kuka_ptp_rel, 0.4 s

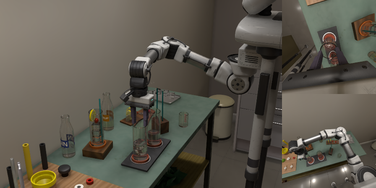R joints -2 110 -88 98 -69 89 11, 538 410 1040, -1 1 -100, 100 0 -1, 42. Torso joints 651. Base. Camera -78 1536 1701, 44 -81 -39, -88 -47 -1

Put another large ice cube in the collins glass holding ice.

PTP_REL {A1 0.71, A2 0.82, A3 1.02, A4 -0.45, A5 0.95, A6 0.98, A7 -0.27}
GRIP(48.0)
